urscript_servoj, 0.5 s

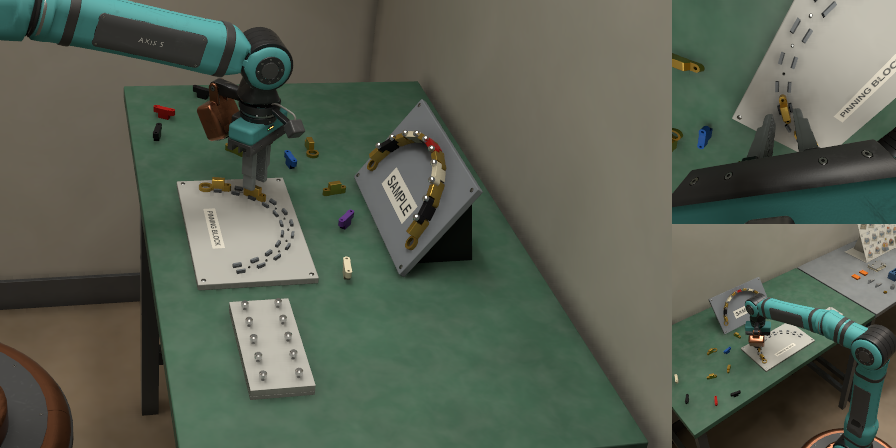R joints -23 -2 108 0 73 -130, 586 222 48, 0 0 -100, -45 -89 0, 26. Camera 738 -1436 1027, 0 84 -54, 99 6 9
servoj([-0.3990, -0.0280, 1.8853, 0.0028, 1.2825, -2.2742])
rq_move(194)

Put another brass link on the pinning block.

servoj([-0.6012, 0.0030, 1.8127, -0.0013, 1.3265, -2.0171])
